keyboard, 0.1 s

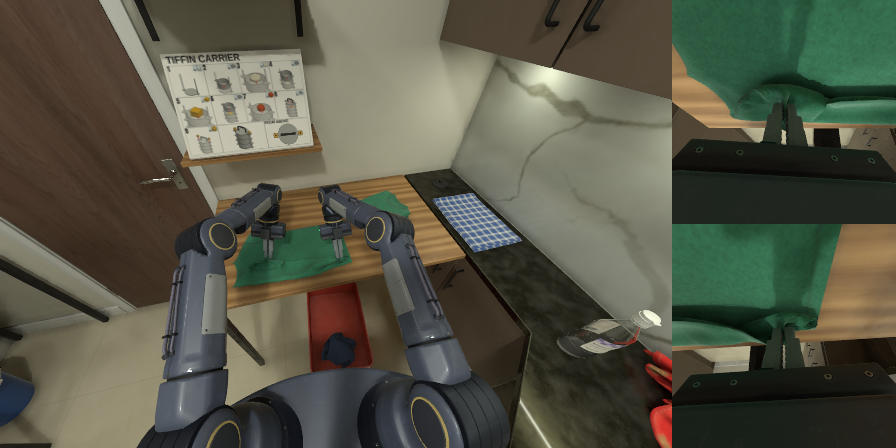R 11 683 504, 14 86 -50, 97 0 26, 3. L -246 667 492, -9 88 -46, 100 8 -6, 5. Base. Head -7 46. Camera 723, 0 72 70, 100 0 0

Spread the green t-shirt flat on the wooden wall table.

R> d1 r2 s2 x3 L> d1 r7 s5 q2 j1 z2
